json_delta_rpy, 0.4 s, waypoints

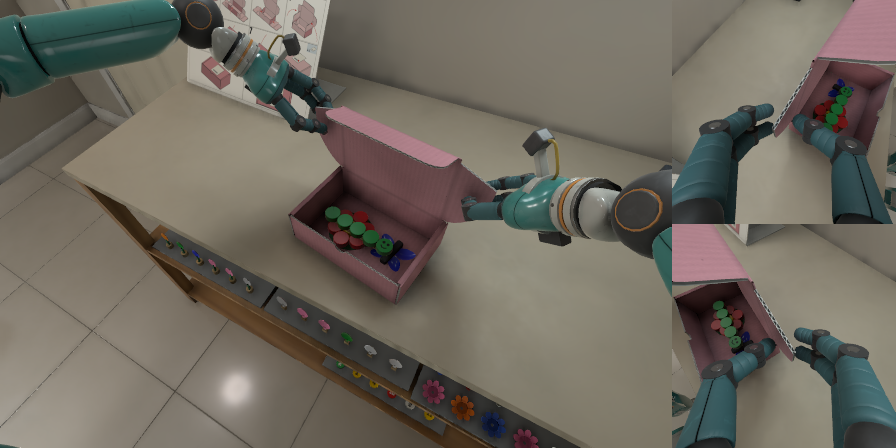R 676 -162 925, 42 58 -70, 82 -58 2, 20, tips 0 -18 146, 12 19 146, -12 19 147. L 703 138 929, 32 -64 -70, -91 -42 -3, 20, tips 0 18 146, 12 -19 147, -12 -18 147. Base. Camera 300 -175 1320, 47 35 -81, 54 -84 -4

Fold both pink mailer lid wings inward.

{"right": {"grip": 0.04, "thumb": {"thumb_x": 0.0, "thumb_y": 9.4, "thumb_z": 0.0}, "index": {"index_x": 0.0, "index_y": -7.7, "index_z": 0.0}, "middle": {"middle_x": 0.0, "middle_y": -7.6, "middle_z": 0.0}}, "left": {"position": {"x": 0.0, "y": 0.0, "z": 0.1}, "grip": 0.00, "thumb": {"thumb_x": 0.0, "thumb_y": -9.3, "thumb_z": 0.0}, "index": {"index_x": 0.0, "index_y": 7.7, "index_z": 0.0}, "middle": {"middle_x": 0.0, "middle_y": 9.5, "middle_z": -0.4}}, "base": {"forward": 0.0, "left": -0.1, "turn_left": 0.0}}
